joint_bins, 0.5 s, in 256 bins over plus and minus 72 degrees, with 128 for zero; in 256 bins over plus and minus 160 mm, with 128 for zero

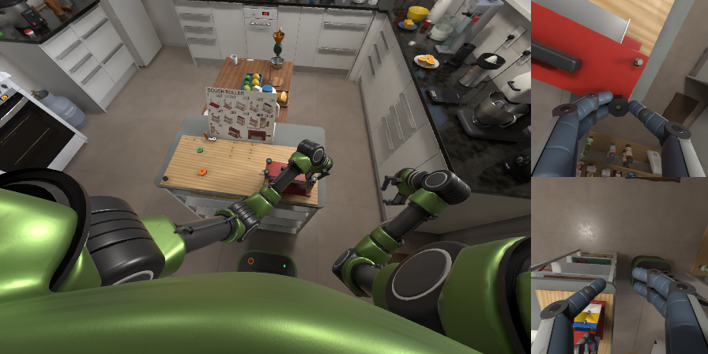R joints 39 4 123 29 -97 143, 432 -440 1162, 0 0 -100, -99 -15 0, 36, tips 0 -27 145, 12 26 147, -12 26 147. L joints -38 24 81 24 -72 142, 515 -173 1079, 0 -1 -100, 26 -97 1, 22, tips 0 20 146, 12 -18 147, -12 -20 147. Torso joints 839. Base. Head 8 62. Camera 98 6 1825, 46 6 -88, 13 -99 0

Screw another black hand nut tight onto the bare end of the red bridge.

128 128 128 128 128 128 74 128 128 128 128 128 128 128 128 128 131 134 119 147 109 89 9 128 118 124 128 136 125 128 135 125 128 128 128 128 128 128
